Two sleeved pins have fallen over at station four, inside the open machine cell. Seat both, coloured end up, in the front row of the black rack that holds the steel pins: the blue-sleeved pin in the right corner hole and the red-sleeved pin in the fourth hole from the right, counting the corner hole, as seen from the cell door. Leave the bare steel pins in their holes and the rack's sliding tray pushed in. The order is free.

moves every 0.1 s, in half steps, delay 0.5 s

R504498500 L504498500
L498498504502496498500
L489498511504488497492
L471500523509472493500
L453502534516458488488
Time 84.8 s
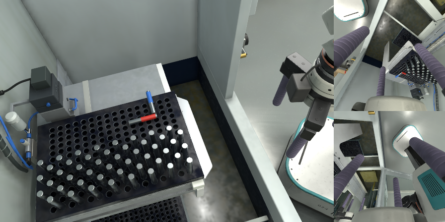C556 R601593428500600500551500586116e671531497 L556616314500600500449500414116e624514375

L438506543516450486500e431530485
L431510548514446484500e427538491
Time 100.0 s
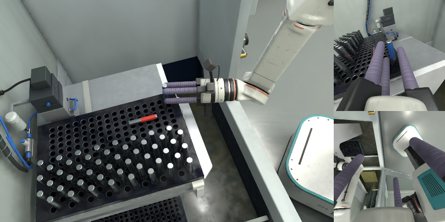C556 R601593428500600500551500586116e671531497 L486647364400500501501500600036e574552354

L501490490445506471500e539452509
L499492490448508465500e536448468
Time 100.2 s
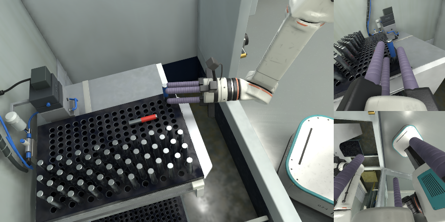C556 R601593428500600500551500586116e671531497 L488646364400501501501507600036e576550355

L497492490450512462503e532450436
L495494489457516460500e529460427
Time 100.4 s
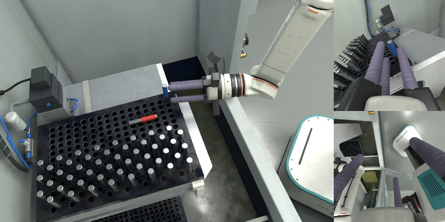C556 R601593428500600500551500586116e671531497 L490644363400507500502525597036e579545357

L495494489461518461505e527470445
L493496493467520462500e522478467
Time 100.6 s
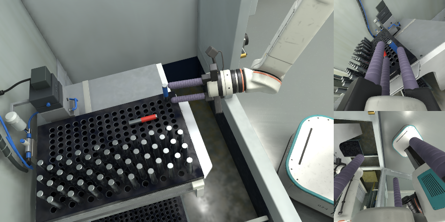C556 R601593428500600500551500586116e671531497 L490644362401516499506546589036e584539360

L493496495472520462500e517484492
L493496493476522465503e514488520
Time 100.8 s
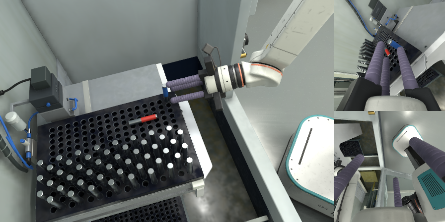C556 R601593428500600500551500586116e671531497 L490643361404528497516562577036e588534358

L493498493480522467500e509496541
L493498493482524469500e503504557
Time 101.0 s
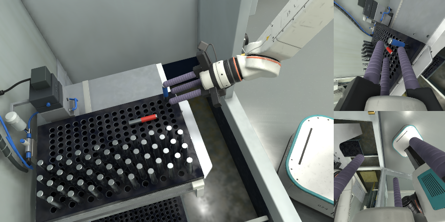C556 R601593428500600500551500586116e671531497 L489643360409541496530571564039e592529350

L493498495484524470500e496512566
L491500493484528468500e486518549
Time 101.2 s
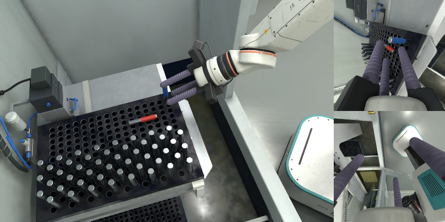C556 R601593428500600500551500586116e671531497 L488642359416553497544573552041e594526345

L491500495484532466500e475524519
L491502491482538466503
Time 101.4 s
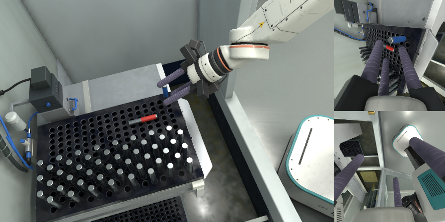C556 R601593428500600500551500586116e671531497 L487642358423564498558571541044e596524346

L489504489482542466500
L487504490486546466500e449546453
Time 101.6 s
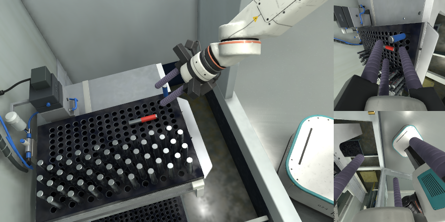C556 R601593428500600500551500586116e671531497 L485642357431572500569566530044e597524352

L487506490486552468500e444554445
L489506489486554470500
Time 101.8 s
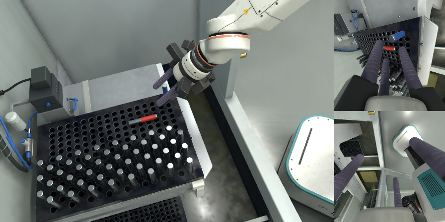C556 R601593428500600500551500586116e671531497 L484642357440580502579559519044e596526357

L491506493487556474500
L491508495489558478500
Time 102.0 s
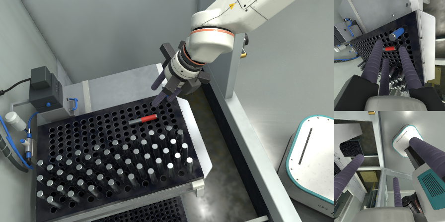C556 R601593428500600500551500586116e671531497 L483643356451587504587549503044e593528356

L491508495490560481500
L493508495490560485500
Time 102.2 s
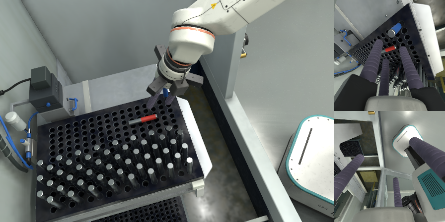C556 R601593428500600500551500586116e671531497 L481644355464593506592537485047e588532352

L493510495491560489500
L494512497491560493500
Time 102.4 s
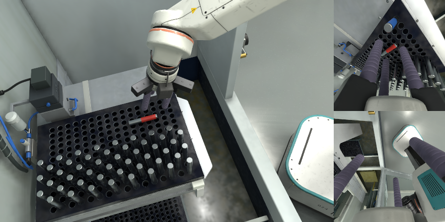C556 R601593428500600500551500586116e672531497 L479645353476597507590525464047e583538347

L494516497493558495500
L494516499494548497500
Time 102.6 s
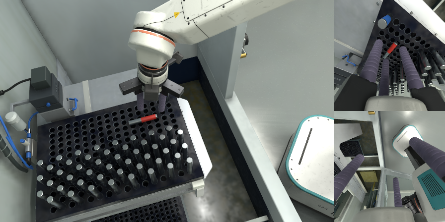C556 R601593428500600500551500586116e672531497 L477646353486599507581515444047e578545344

L496514500496530500500
L500506502498512502500
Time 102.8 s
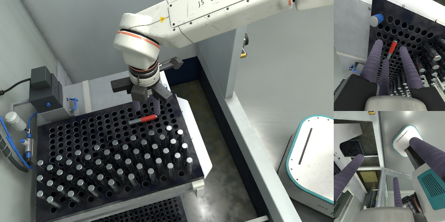C556 R601593428500600500551500586116e672531497 L476647352494600505567508426047e574552343

L502500500500504502500
L504496500
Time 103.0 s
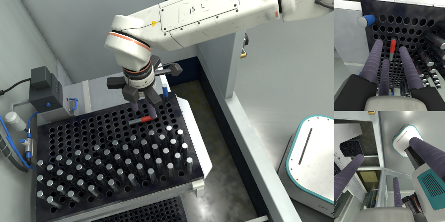C556 R601593428500600500551500586116e672531497 L475649351499600503548503412047e571558343

hold
hold
